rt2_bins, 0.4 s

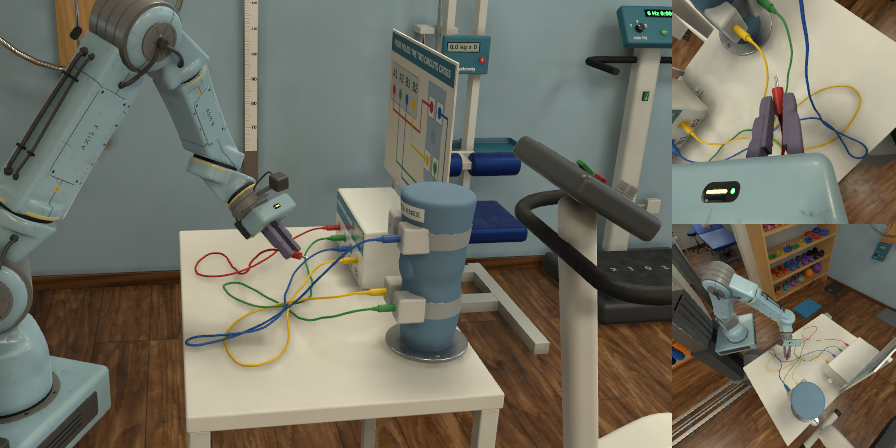R 388 -329 151, -18 -74 -65, -97 24 0, 11. Base. Camera -817 -719 673, 91 23 -35, 26 -96 4

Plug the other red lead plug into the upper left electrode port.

0 122 85 161 127 128 182 237 128 128 128
